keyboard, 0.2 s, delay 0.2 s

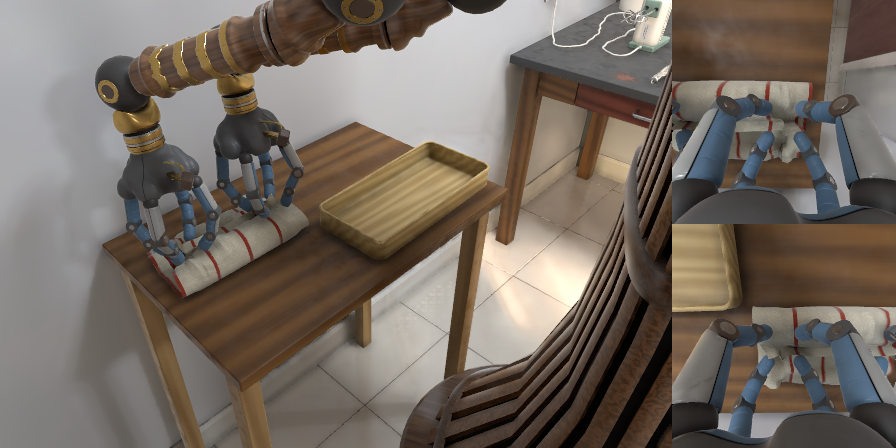R -155 608 876, 14 98 -15, -99 14 2, 51, tips 0 -36 180, 35 0 179, 0 35 179, -35 0 179. L -288 610 756, 15 98 -15, -4 -15 -99, 51, tips 0 35 179, 36 0 179, 0 -35 179, -35 0 179. Base. Camera 679, -2 61 79, 100 4 0

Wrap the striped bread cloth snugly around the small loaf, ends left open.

R> a7 r4 w8 L> a8 r4 w8
